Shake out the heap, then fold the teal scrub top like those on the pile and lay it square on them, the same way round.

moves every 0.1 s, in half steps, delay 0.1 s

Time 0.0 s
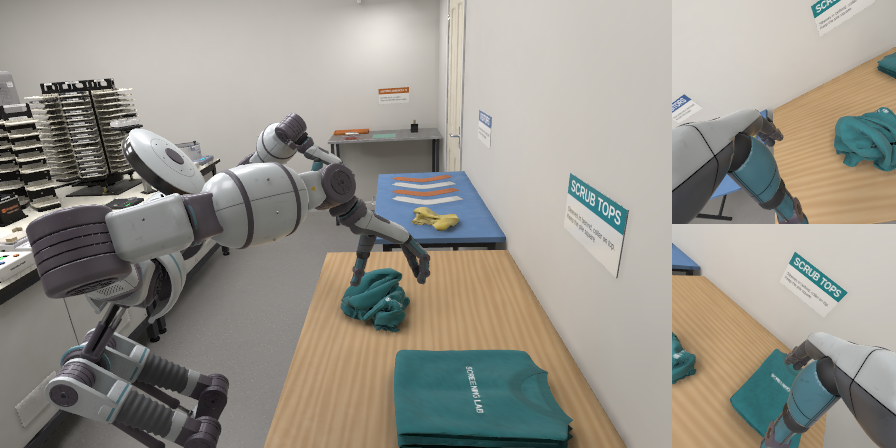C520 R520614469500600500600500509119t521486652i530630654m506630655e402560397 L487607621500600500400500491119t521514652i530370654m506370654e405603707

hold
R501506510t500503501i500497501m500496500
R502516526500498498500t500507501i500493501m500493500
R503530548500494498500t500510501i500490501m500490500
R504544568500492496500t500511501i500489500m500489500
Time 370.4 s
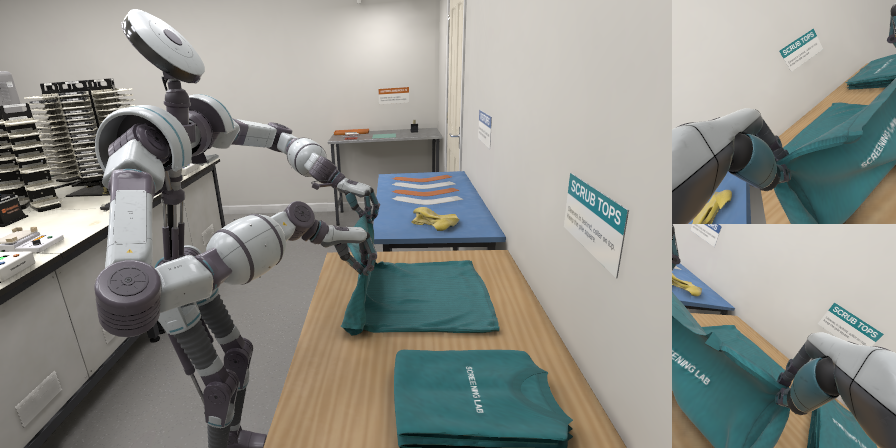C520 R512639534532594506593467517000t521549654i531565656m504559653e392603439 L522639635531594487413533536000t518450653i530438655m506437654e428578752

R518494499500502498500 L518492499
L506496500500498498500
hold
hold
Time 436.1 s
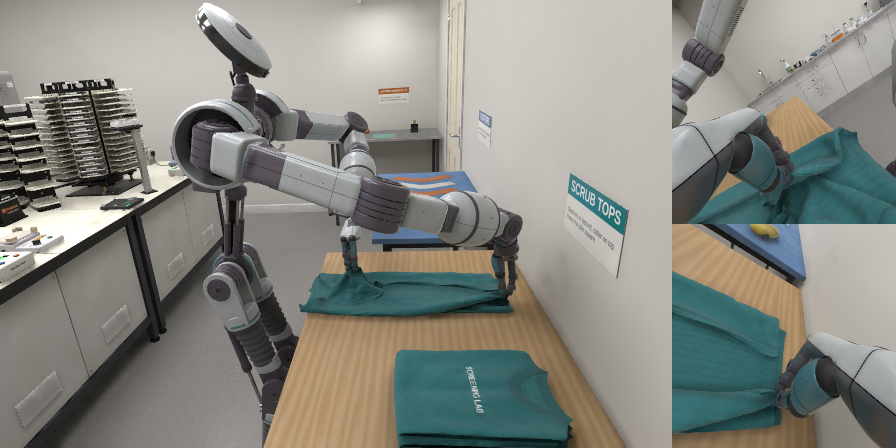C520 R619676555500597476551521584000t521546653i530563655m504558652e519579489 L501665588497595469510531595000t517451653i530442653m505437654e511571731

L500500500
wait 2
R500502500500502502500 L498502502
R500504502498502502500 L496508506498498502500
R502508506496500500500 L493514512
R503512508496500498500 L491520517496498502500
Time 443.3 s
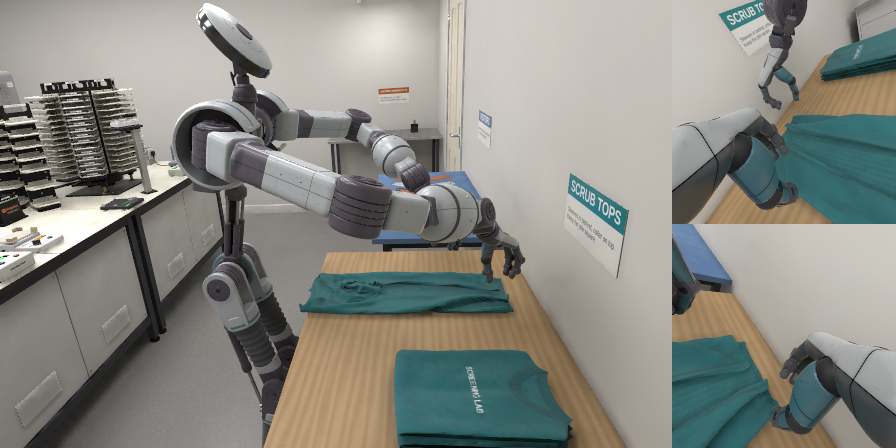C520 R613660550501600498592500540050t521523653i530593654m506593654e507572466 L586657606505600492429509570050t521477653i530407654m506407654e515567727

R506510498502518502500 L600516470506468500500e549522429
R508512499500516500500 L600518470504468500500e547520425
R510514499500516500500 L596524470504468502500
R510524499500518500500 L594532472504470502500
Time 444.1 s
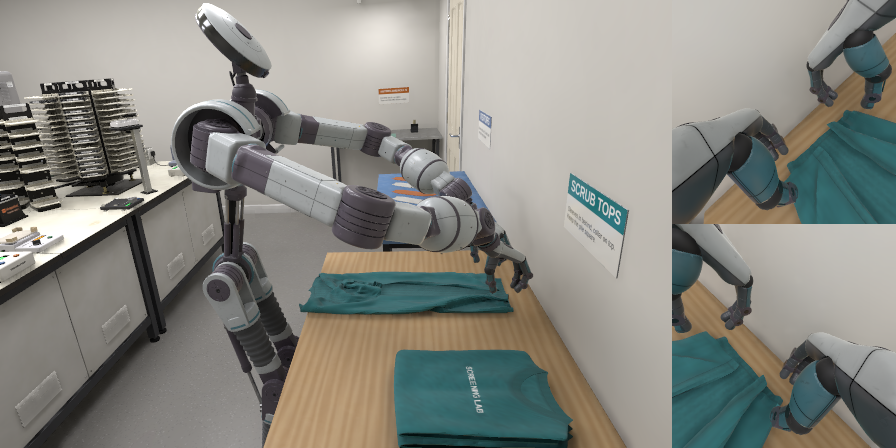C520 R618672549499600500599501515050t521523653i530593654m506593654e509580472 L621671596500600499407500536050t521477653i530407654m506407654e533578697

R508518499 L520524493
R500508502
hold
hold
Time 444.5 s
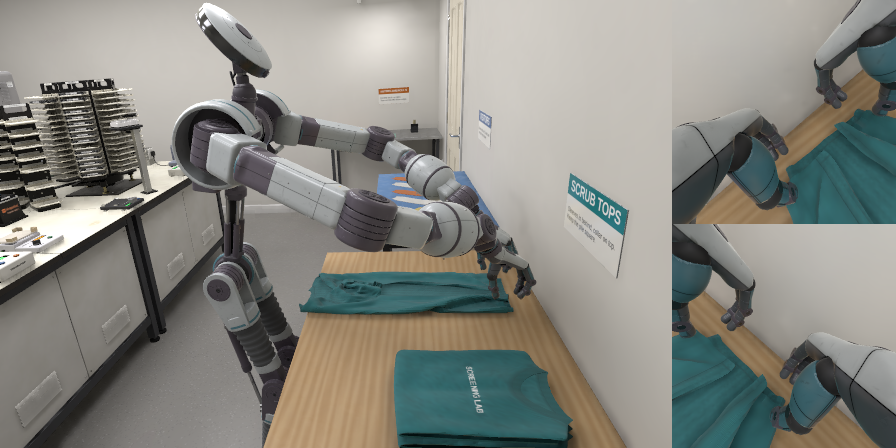C520 R620675549500600500600500510050t521523653i530593654m506593654e510583475 L625675594500600499405500531050t521477653i530407654m506407654e535581690

hold
hold
L502500498
hold
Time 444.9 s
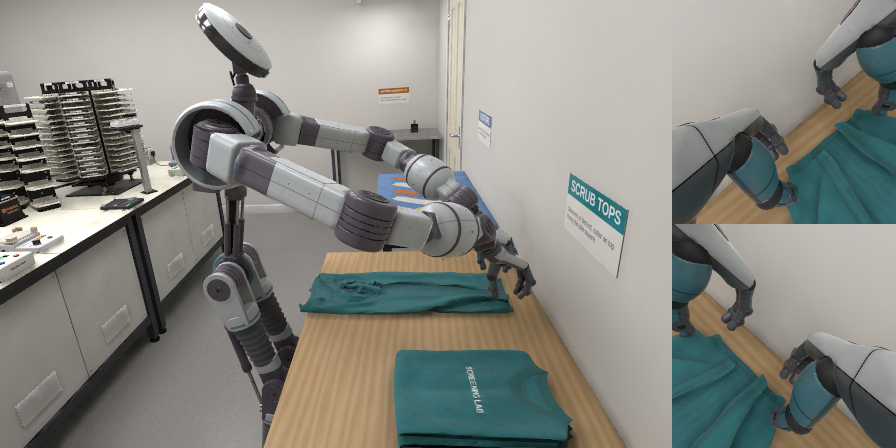C520 R620675549500600500599500510050t521523653i530593654m506593654e510583475 L625675594500600500405500532050t521477653i530407654m506407654e535581690

L502500498
hold
hold
hold
R500508500 L502506502
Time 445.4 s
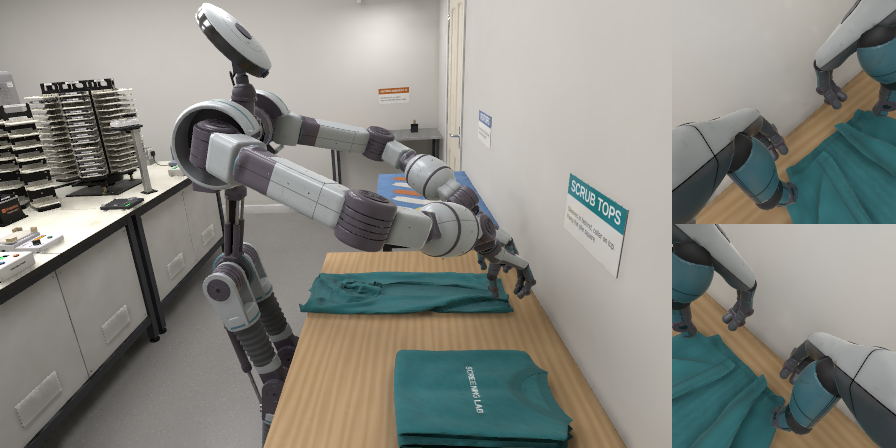C520 R620675549500600500599500510050t521523653i530593654m506593654e510583475 L625675594500600500405500532050t521477653i530407654m506407654e535581690

R500516500 L502516502
R500528500 L502528500
R502532502 L504534500
R502536502 L504536500
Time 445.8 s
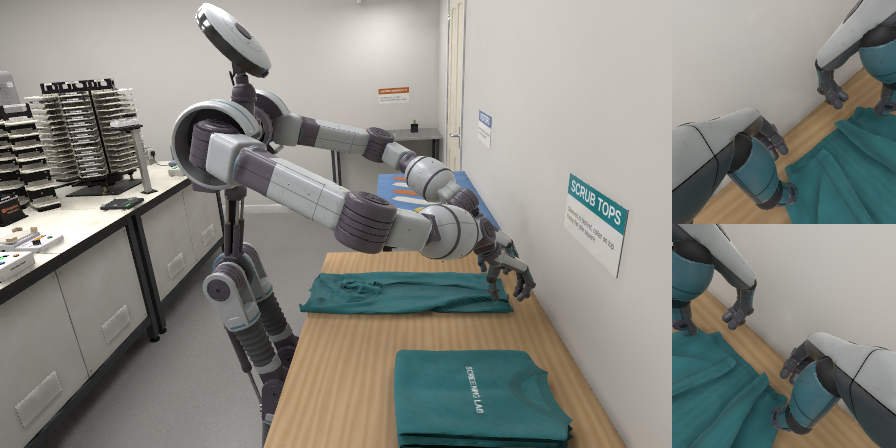C520 R620678549500600500599500510050t521523653i530593654m506593654e510585476 L626678594500600500405500531050t521477653i530407654m506407654e535583689

R502536502 L502536500
R500530500 L500530498
R500520500 L498522498
R500512498 L500512500
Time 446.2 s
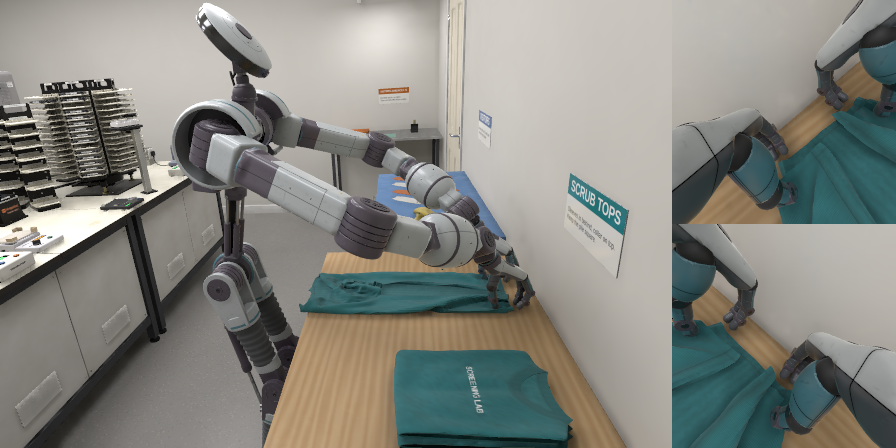C520 R620685549500600500599500510050t521523653i530593654m506593654e510589479 L626685594500600500405500532050t521477653i530407654m506407654e535587687

hold
hold
hold
Lt501500500
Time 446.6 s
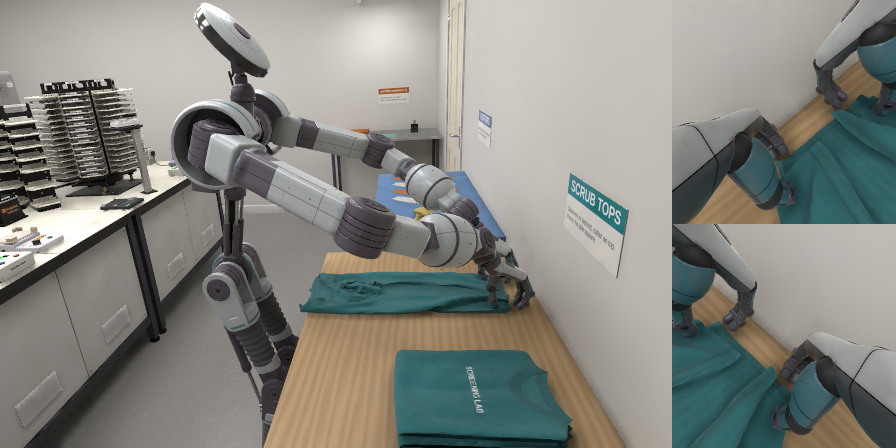C520 R620685549500600500599500510050t521523653i530593654m506593654e510589479 L626686594500600500405500532050t521477653i530407654m506407654e534587686

Rt500501501 Lt501498500
Rt500504500i500497500m500497500 Lt501495500i500503500m500504500
R498512498t500505500i500496500m500496500 L500508502i500505500m500505500
R496512498i500496500 L498508502
Ri500496500m500496500 L498508502t501496500i500504500m500505500
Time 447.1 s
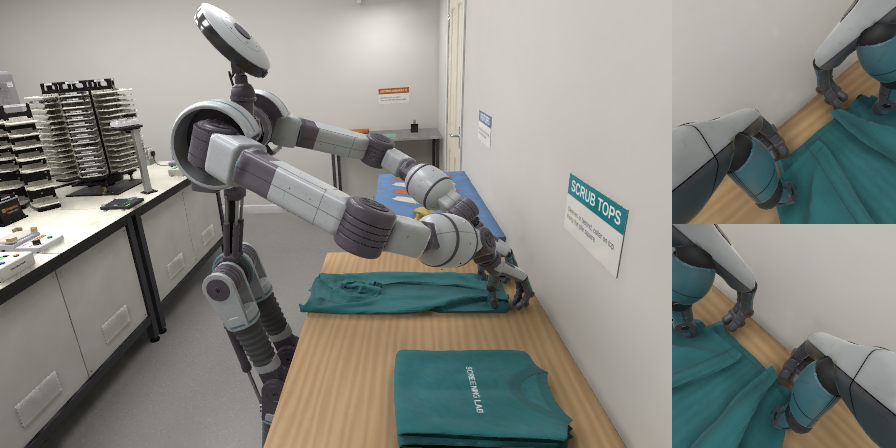C520 R619685549499600500599501510046t521524653i530591654m506591654e510589479 L625686594499600500405499532045t521475653i530409654m506410654e535587686

R498512498t501503500i500496500m500496500 L498508500t500496500i500504500m500505500e500498504
R498512498i500496500m500496500 L498508502i500504500m500505500
R496512498t501503500i500496500m500496500e498500496 L496508502t501497500i500504500m500505500
Ri500496500m500496500 L496508502t501496500i500504500m500505500
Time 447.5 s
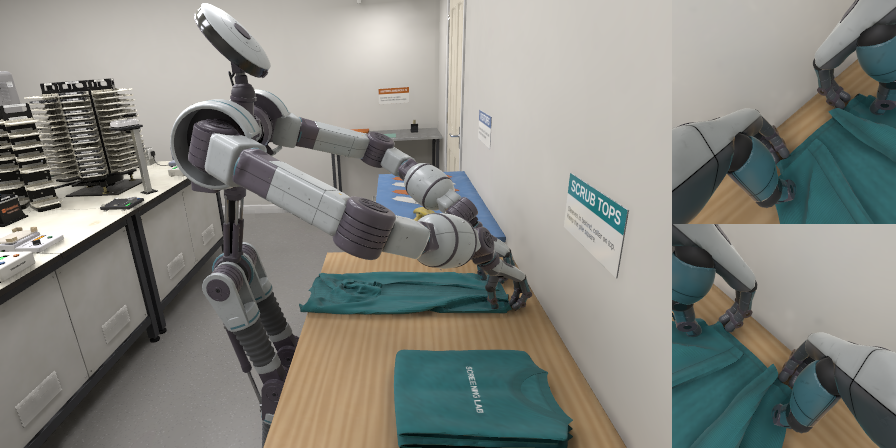C520 R619685549499600500599501510038t520527653i530586654m506587654e509589478 L625686594499600500405500532037t520472653i530415654m506415654e535587687

R496510500t501502501i500496500m500496500 L496508502t501496500i500504500m500505500
R496510500t501502501i500496500m500496500 L496508500i500505500m500505500
R496512500t501503501i500496500m500496500 L496508500t501497500i500505500m500505500
R496512500t502503500i500496500m500496500 L496508500t501497500i500505500m500505500
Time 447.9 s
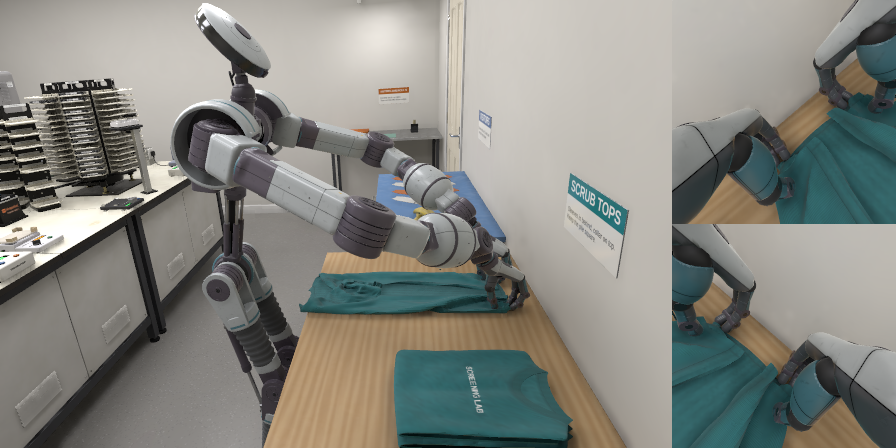C520 R618685549500600500599500510031t520531653i530582654m506582654e509588478 L623686595500600500405500532027t520468653i530419655m506421654e534587688

R496512500t502504500i500495500m500496500 L494508500t501497501i500505500m500505500
R496512500t502504500i500495500m500496500 L494508500t501497501i500505500m500505500
R496512500i500495500m500496500 L494508500t502497501i500505500m500505500
R496512500t502504500i500495500m500496500 L494508502t502495500i500505500m500505500
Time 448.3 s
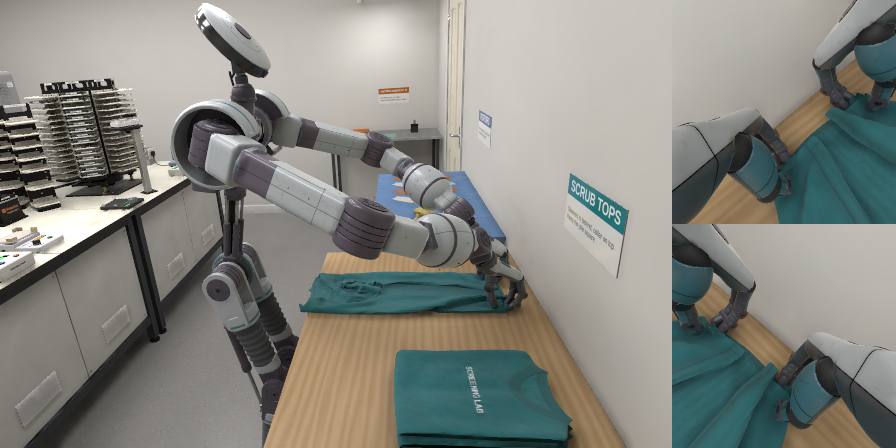C520 R617685549500600500599500510022t520534653i530576655m506577654e509588477 L622686595500600500405500532017t519463653i530425655m506427655e534587689

R496512500t502504500i500495500m500496500 L494508502t502495500i500506500m500505500
R496512502i500495500m500496501 L494508502t502495500i500506500m500505500
R496512502t502504501i500494500m500496501 Lt502495500i500507499m500505500
Rt502504501i500494500m500495500 Lt502495500i500508499m500506500
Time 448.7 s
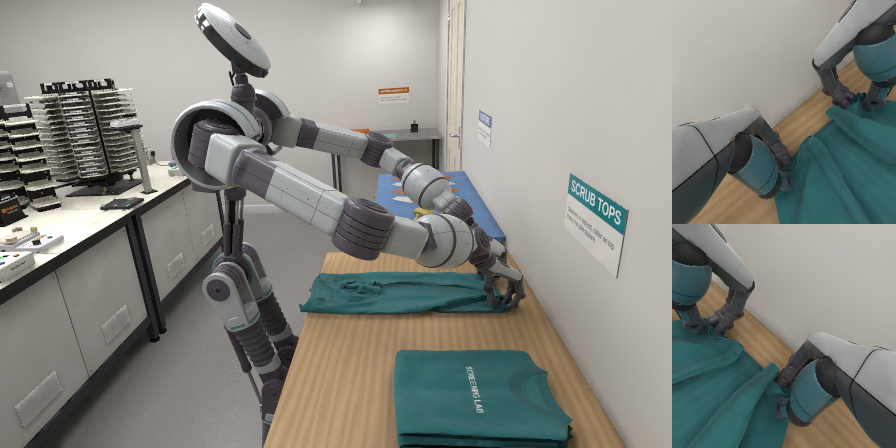C520 R616685549500600500599500510014t520537653i530571655m506572654e508588477 L621686595500600500405500532007t520459653i530430655m506433655e533587690

Rt502504500i500494499m500494499 Lt502494500i500508499m500506499
Rt502507500i500493499m500494499 Lt502499500i500507499
Rt502502500i500494499m500494500 Lt503483495i499512496m500507497
Rm500494500 Lt504469488i498520491m501511494
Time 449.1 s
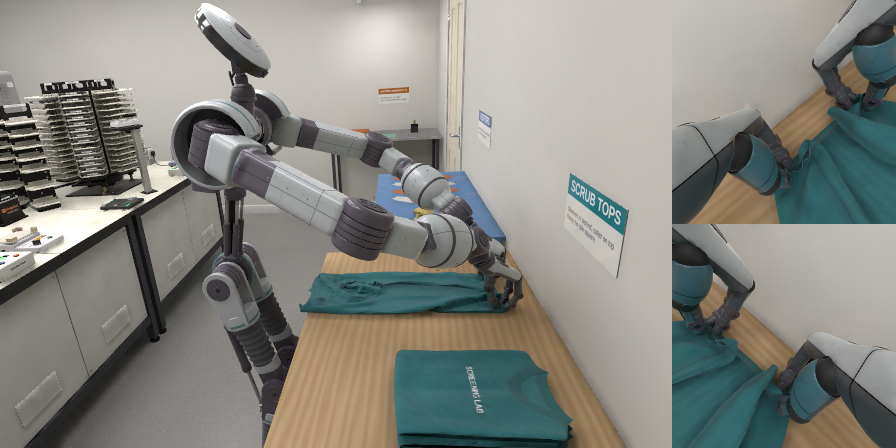C520 R616685549500600500600500510007t519539654i530565655m506567655e508588476 L621685595500600499405500532002t520458654i530435656m506437655e533587690

Rt502504499i500497499m500497499 Lt506459482i498525487m501514492
Rt504519495i499490496m500495497 Lt506460483
Rt505532489i499482492m501491494 L502508502i503525488
R498506500t507540483i498476488m501488493 L502502502m503511494
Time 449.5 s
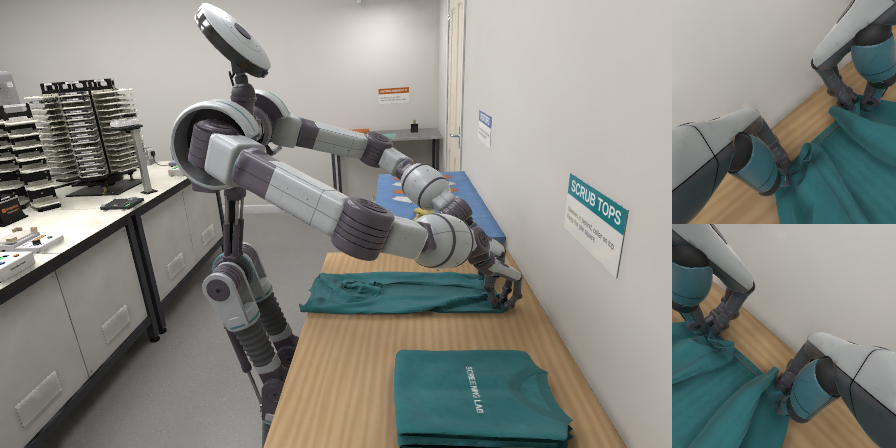C520 R616685550500600500600500510002t519540654i530562654m506564655e508588476 L621686595500600500405500532000t520456653i529436655m504440654e533587690

R498498500t507538484 L500494502
R498486498 L500480502
R496472498 L498468500
R492462499t506538484 L492462501
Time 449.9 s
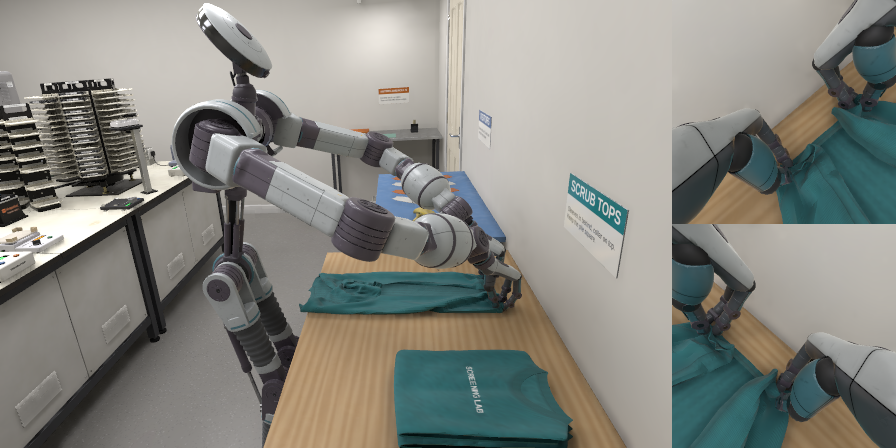C520 R616684550500600500599500510000t519543653i531562655m506563654e508588475 L621684595500600500405500532000t520454653i530436655m505444652e533587691

R488464499 L486466503e501476514
R486468499m501488494 L484470505
R488470499i497475488e497478484 L488470505
R490476499 L490476505502500502500
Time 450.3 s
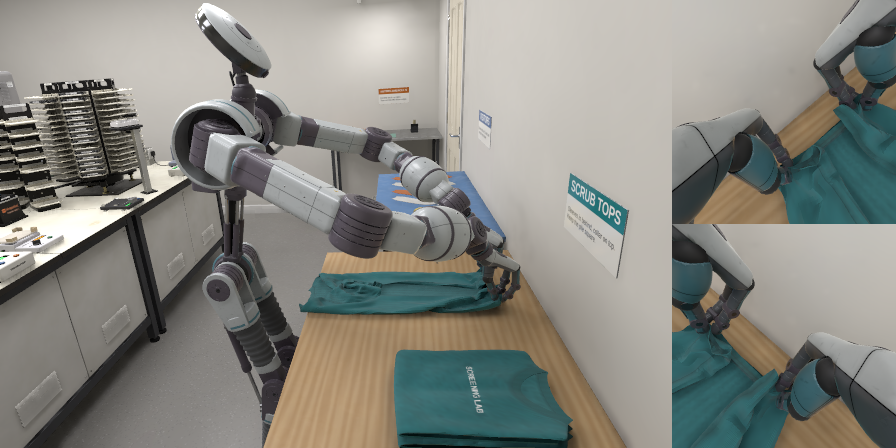C520 R614676549501600500599499510000t519544653i531562654m505563654e507585472 L619676595501600499405501532000t520454653i530436655m505444652e533582694

R492482499 L492482503
R494490500500500502500t507538484m502487494 L496490502
hold
hold
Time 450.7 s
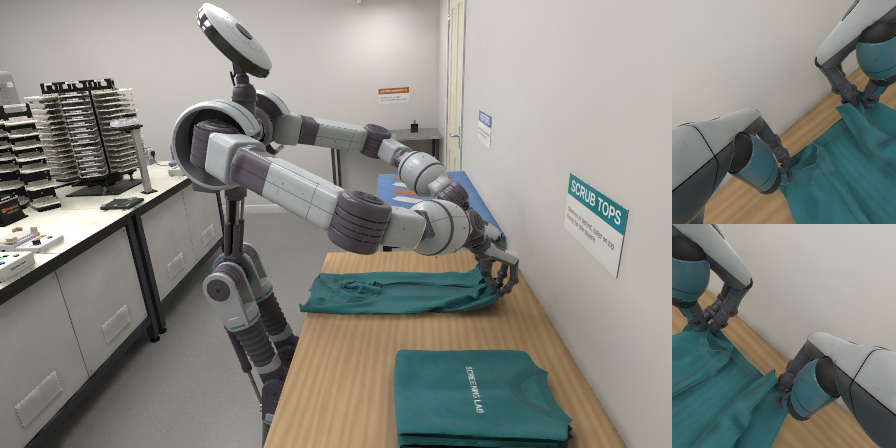C520 R612671549501600500599499510000t518543653i530561654m505563654e506582470 L617672596500600500405500531000t520454653i530436655m505444652e533580697

Rt508539483
Rm501487493
hold
hold
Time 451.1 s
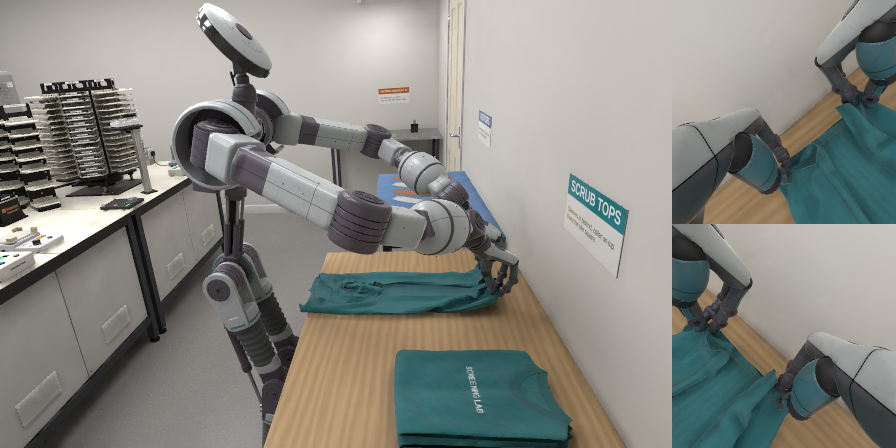C520 R612672549500600500600500510000t518543653i530561654m505562655e506582470 L617672596500600500405500531000t520454653i530436655m505444652e533580697

R498504500 L498504502
R498506500 L498504502
hold
hold
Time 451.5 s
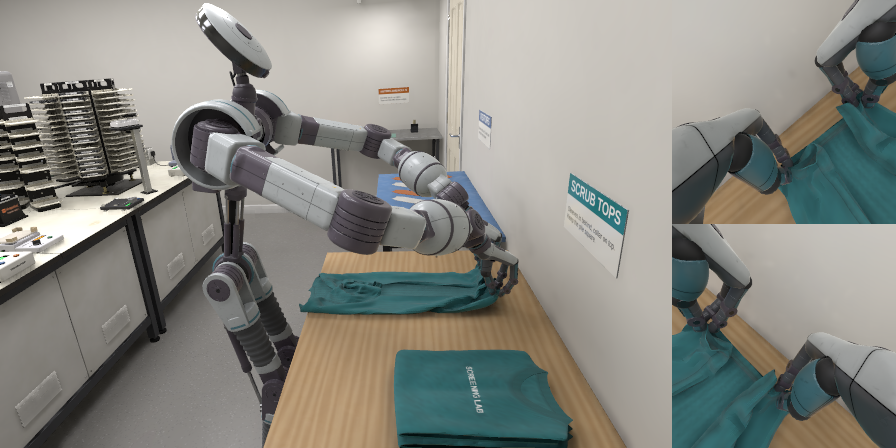C520 R612672549500600500600500510000t518543653i530561654m503561654e506582470 L617672596500600500405500531000t520454653i530436655m505444652e533580697

hold
hold
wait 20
R494490500 L492490501
R486478501500500498500 L486478503498500498500
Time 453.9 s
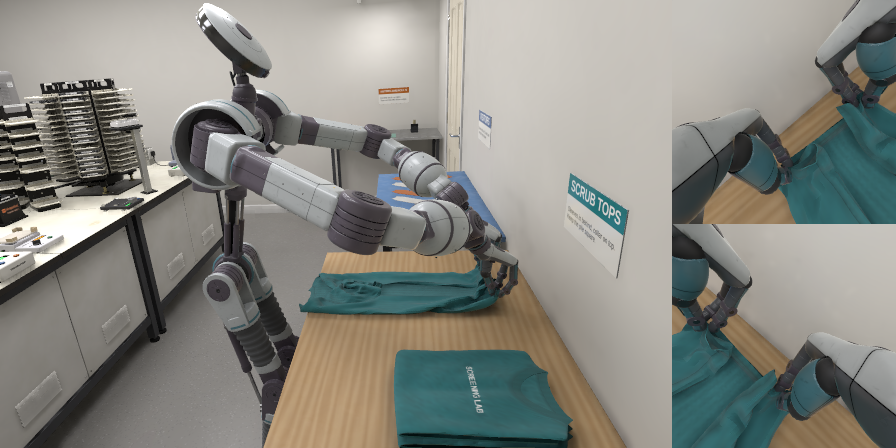C520 R612672549500600500600500510000t518543653i530561654m503561654e506582470 L617672596500600500405500531000t520454653i530436655m505444652e533580697

R478462503500500496500 L478462505498500496500
R470454504500500496500 L470454506498500496500
R468448506500500496500e484476473 L468450506498500496500e490474531
R468448504500500496500e486474473 L468450506498500496500
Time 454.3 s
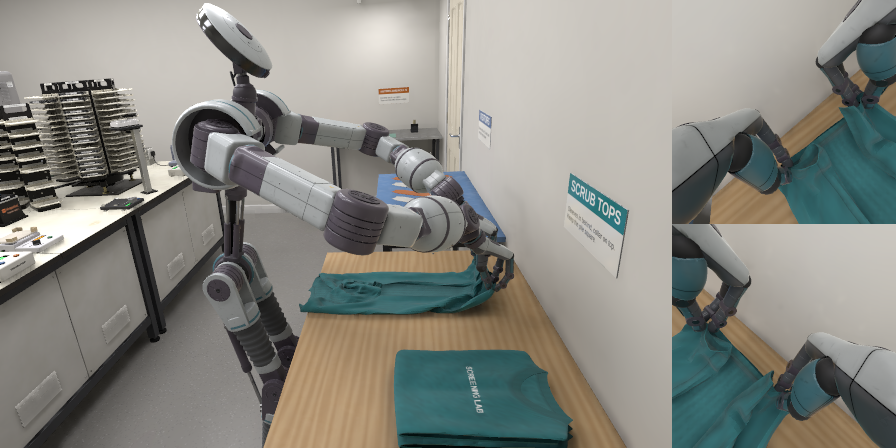C520 R608666550502600500599498510000t518543653i530561654m503561654e504580466 L613666597502600499405502531000t520454653i530436655m505444652e531578702

R470450504500500496500e486476475 L468450506
R466456504500500498500 L465454508500500498500
R462456506500500496500 L461454508498500496500
R455458507500498494500 L455460507498500494500
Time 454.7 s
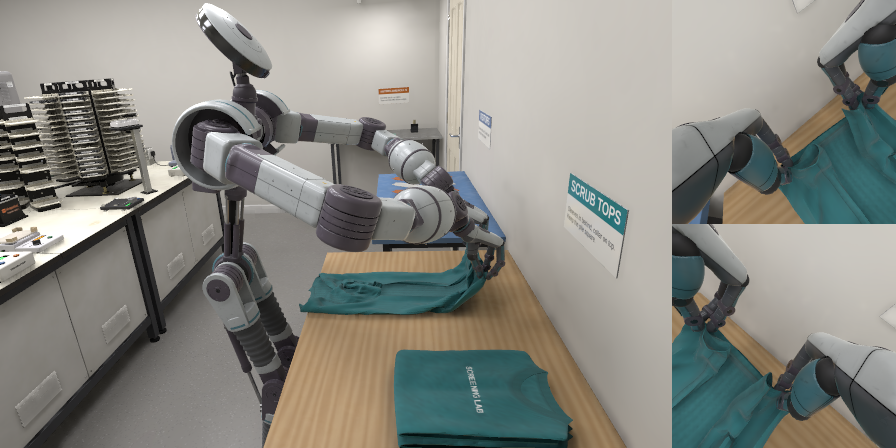C520 R601656551505600500599495509000t518543653i530561654m503561654e500576460 L606656598505600498405505531000t520454653i530436655m505444652e528573708

R451464507500500494500 L451464509498500494500
R451462507500500494500 L451462509498500494500
R452462505500500494500e477484476 L453462509498500494500e480484531
R454466505 L453466507498500496500e482484529
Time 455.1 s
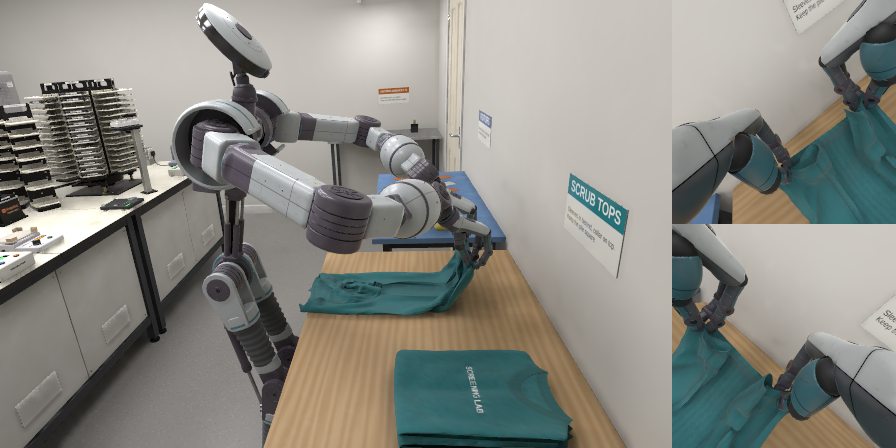C520 R592647552510599501599490510000t518543653i530561654m503561654e495574455 L597647600510599497405510531000t520454653i530435655m505444652e524572715

R462470506500500496500 L461470508498500496500e484488523
R472480504 L472480506
R486490501500500498500 L486490503
hold
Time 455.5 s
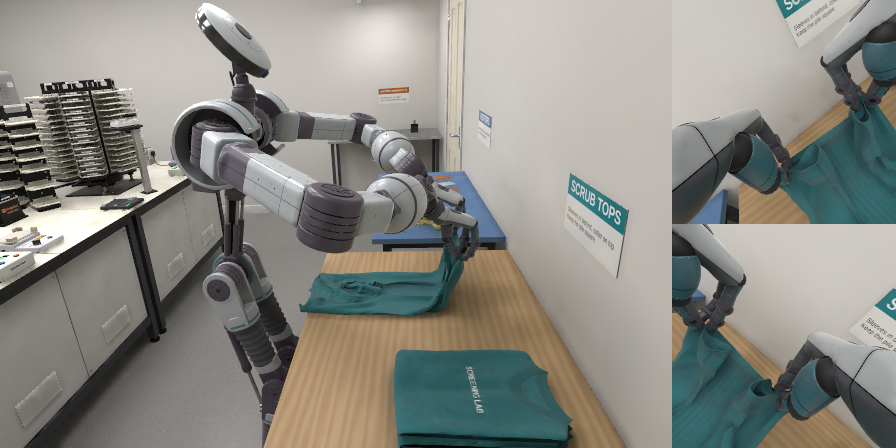C520 R584642553514599501599486510000t518543653i530561654m503561654e491572451 L589642601513599496406514531000t520454653i530435655m505444652e521570720

R500502500
hold
hold
hold
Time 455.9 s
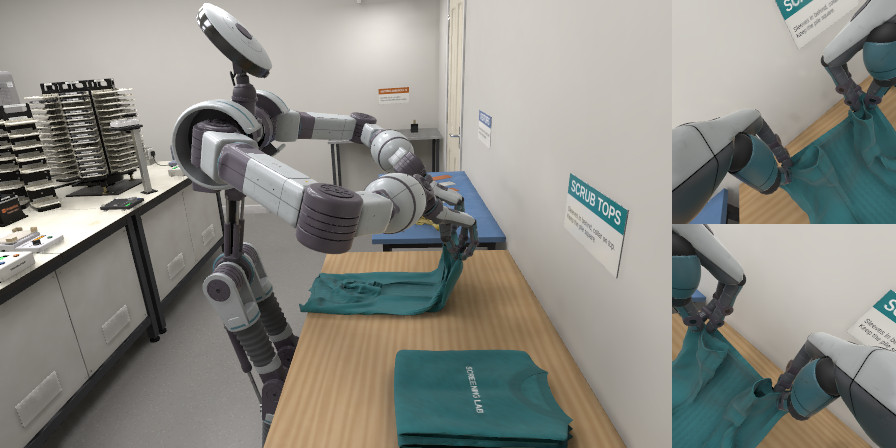C520 R584641553514599501599486510000t518543653i530561654m503561654e491572451 L589641601513599496406513531000t520454653i530435655m505444652e521569720

hold
R500498502 L500498500
hold
hold
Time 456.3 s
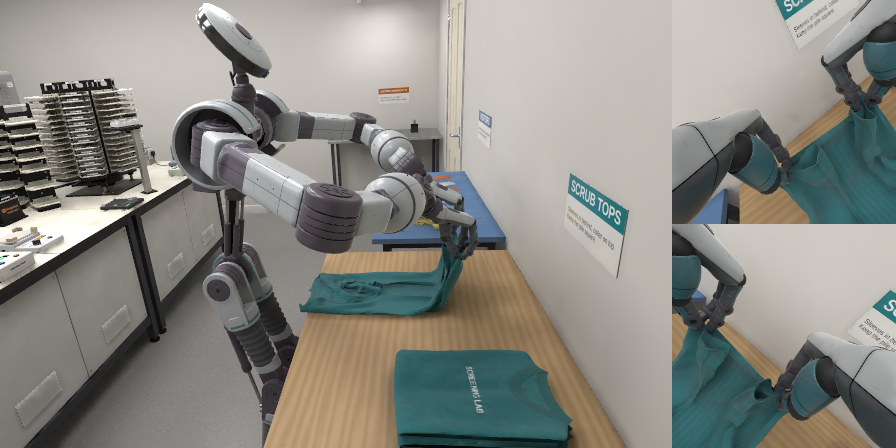C520 R584641553514599501599486510000t518543653i530561654m503561654e491572451 L589641601513599496406513531000t520454653i530435655m505444652e521569720

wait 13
B498500500
B491500500
B479500500
B465500501
